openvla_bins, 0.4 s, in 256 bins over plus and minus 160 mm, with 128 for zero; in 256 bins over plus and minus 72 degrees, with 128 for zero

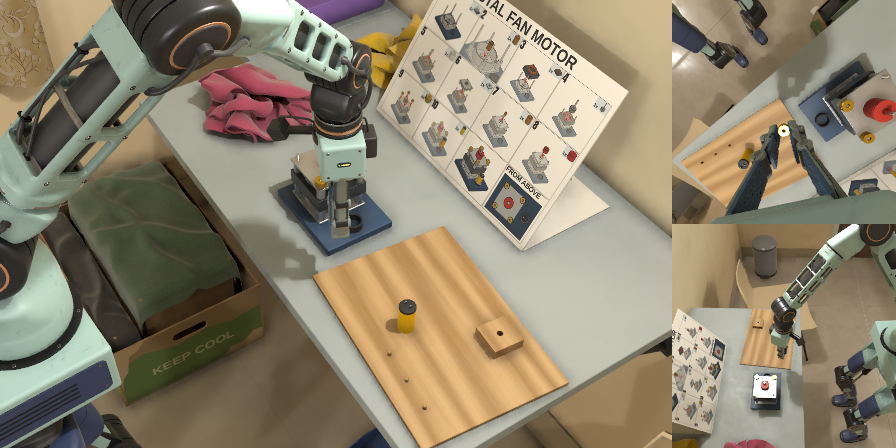R 4 -7 1332, 1 69 72, -16 -72 68, 17. Base. Camera 1092, 0 -69 -73

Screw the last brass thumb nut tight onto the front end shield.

99 64 163 129 71 67 0 128 128 128
